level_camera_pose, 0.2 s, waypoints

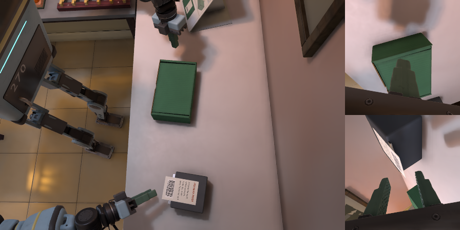R -153 911 21, 83 36 43, -43 90 6, 42. L -66 855 549, 12 95 -28, 82 -25 -51, 0. Base. Camera 1005, -8 95 30, 100 9 0
R462728255583536543457590506042 L484714387512595472582475449000 B500500500

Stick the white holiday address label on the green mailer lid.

R462728255583536542457590506042 L484714387512595473582475449000 B501500500
